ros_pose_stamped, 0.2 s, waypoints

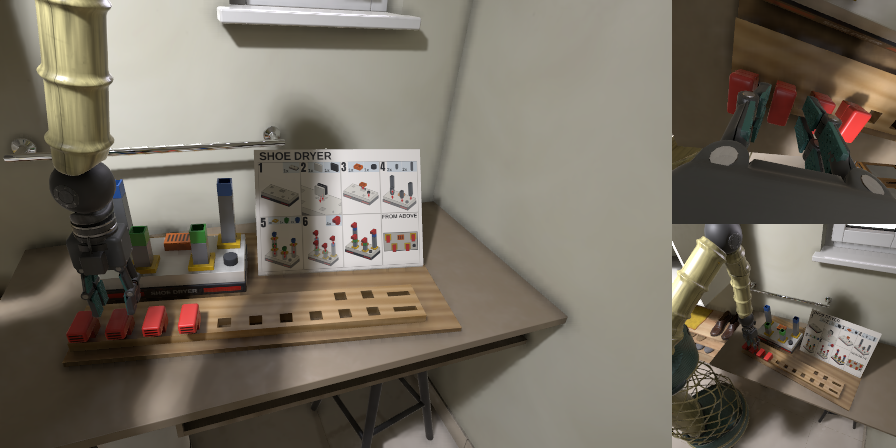R 495 -29 112, 1 0 -100, 48 -88 0, 44. Camera 72 -561 633, 83 24 -51, 32 -95 6
pose: {position: {x: 0.4952, y: -0.0292, z: 0.1120}, orientation: {x: -0.969, y: -0.247, z: -0.003, w: 0.000}}
gripper: {position: 0.0443}

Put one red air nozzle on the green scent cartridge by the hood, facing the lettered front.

pose: {position: {x: 0.4941, y: -0.0299, z: 0.1068}, orientation: {x: -0.970, y: -0.244, z: -0.006, w: 0.003}}
